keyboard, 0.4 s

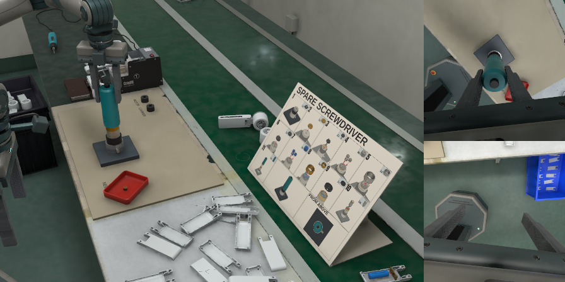R -385 660 714, 0 100 0, 19 0 -98, 128. L -297 691 1243, 0 100 0, 100 0 -9, 47. Base. Camera 897, 0 56 83, 100 0 0

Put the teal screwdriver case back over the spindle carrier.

L> f10 w1 x10
